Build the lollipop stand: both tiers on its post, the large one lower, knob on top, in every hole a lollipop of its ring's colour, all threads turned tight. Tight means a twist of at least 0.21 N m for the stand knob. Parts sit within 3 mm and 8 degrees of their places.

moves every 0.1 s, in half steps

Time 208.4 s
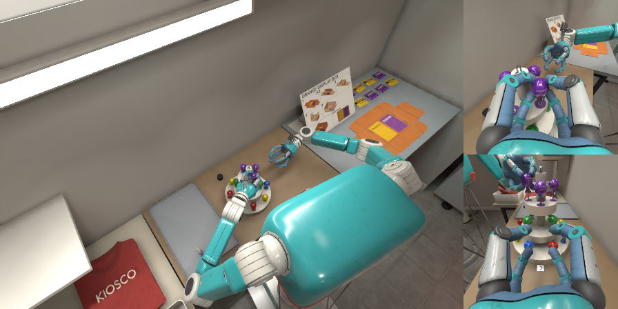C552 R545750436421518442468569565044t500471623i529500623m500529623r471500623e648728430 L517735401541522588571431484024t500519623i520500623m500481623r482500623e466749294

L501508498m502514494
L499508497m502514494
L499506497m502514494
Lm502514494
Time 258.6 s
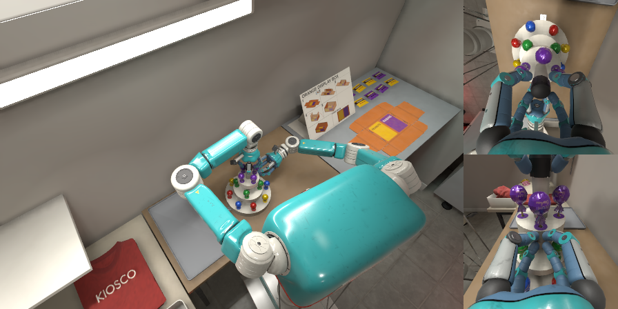C552 R525750421420517442468569565012t500487623i513500623m500513623r488500623e635732428 L512726409499600499400499495039t500526624i526500623m500473624r473500623e459681361

L498498499502392501500
L499498497503392499500
Ri501500501 L501498496503394499500
L499496497501394498500
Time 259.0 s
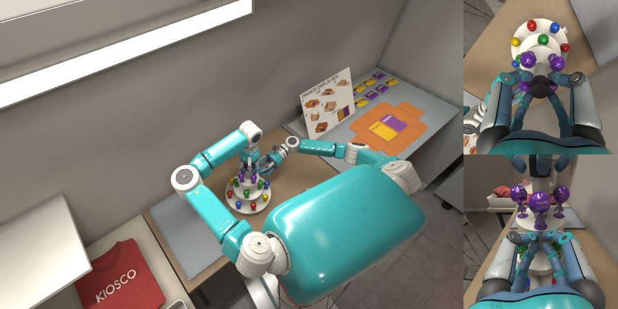C552 R525750421420517442468569565012t500487623i513500623m500513623r488500623e635732428 L512726409499600500434499425039t500526624i526500623m500473624r473500623e459681361

L499496497500394500500
L499498497500392500500e500494500
L501498498501392498500
Ri502500501 L499496497503394499500
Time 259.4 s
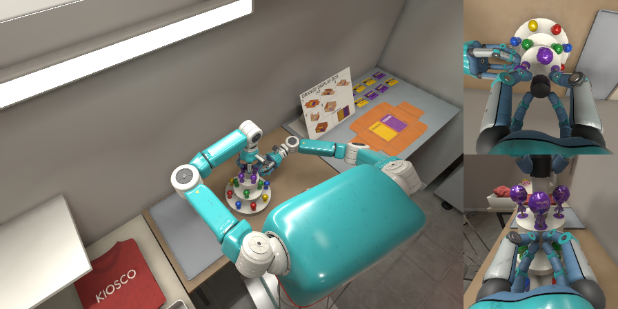C552 R525750421420518442468569565012t500487623i513500623m500513623r488500623e635731428 L512726409500600500509500400039t500526624i526500623m500473624r473500623e459680361

L499498497502394501500
L499498497500394500500
Ri502500500 L499498497501394498500
L499496497503392499500e500494500
